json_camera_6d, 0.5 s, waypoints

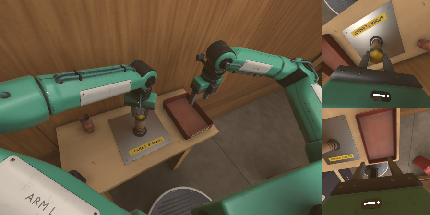R 158 -35 623, -13 61 78, 87 -31 39, 68. L -87 29 605, -13 62 78, -98 -19 -2, 39. Base. Camera 638, 13 -62 -77
{"right": {"position": [0.158, -0.035, 0.623], "rotation": [-0.477, -0.728, 0.492, 0.869, -0.308, 0.387], "gripper": 0.068}, "left": {"position": [-0.087, 0.029, 0.605], "rotation": [-0.133, 0.765, -0.631, -0.983, -0.185, -0.018], "gripper": 0.039}, "base": [0.000, 0.000, 0.000]}

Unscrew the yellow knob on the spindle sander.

{"right": {"position": [0.159, -0.036, 0.622], "rotation": [-0.477, -0.728, 0.492, 0.869, -0.307, 0.388], "gripper": 0.068}, "left": {"position": [-0.085, 0.030, 0.605], "rotation": [0.805, 0.520, -0.287, -0.581, 0.588, -0.563], "gripper": 0.029}, "base": [0.000, 0.000, 0.000]}
